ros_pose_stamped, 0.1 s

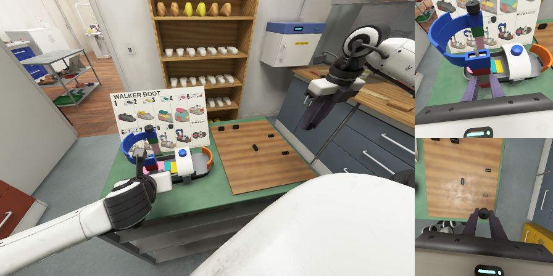R 263 -585 223, 5 -9 -99, -45 -89 6, 30. L 477 -58 94, 67 -25 -70, -34 -94 0, 27. Base. Head -35 42. Camera 139 -47 523, 61 -42 -67, -57 -82 0
right_pose: {position: {x: 0.2625, y: -0.5852, z: 0.2225}, orientation: {x: 0.972, y: -0.228, z: 0.037, w: 0.040}}
right_gripper: {position: 0.0301}
left_pose: {position: {x: 0.4772, y: -0.0576, z: 0.0939}, orientation: {x: 0.907, y: -0.161, z: 0.384, w: 0.068}}
left_gripper: {position: 0.0273}
base: {forward: 0.0000, left: 0.0000, turn_left: 0.000}
head: {pan: -0.606, tilt: 0.730}

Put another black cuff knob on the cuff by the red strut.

right_pose: {position: {x: 0.3098, y: -0.5596, z: 0.2614}, orientation: {x: 0.992, y: -0.094, z: 0.056, w: 0.058}}
right_gripper: {position: 0.0200}
left_pose: {position: {x: 0.4768, y: -0.0576, z: 0.0939}, orientation: {x: 0.907, y: -0.160, z: 0.383, w: 0.068}}
left_gripper: {position: 0.0000}
base: {forward: -0.0001, left: 0.0000, turn_left: 0.000}
head: {pan: -0.603, tilt: 0.730}
